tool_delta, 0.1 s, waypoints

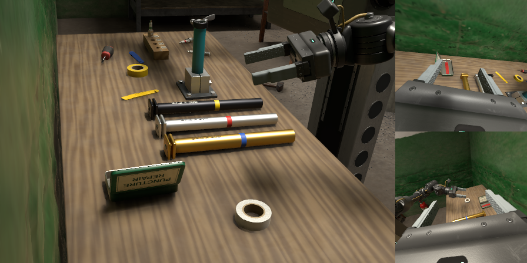R 75 69 1085, 14 19 -97, -99 -5 -15, 110. L 119 283 749, -96 28 -4, -5 -2 100, 85. Camera 511, 3 49 87, 100 -6 0

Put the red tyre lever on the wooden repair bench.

R500501500 L491473540507483496484
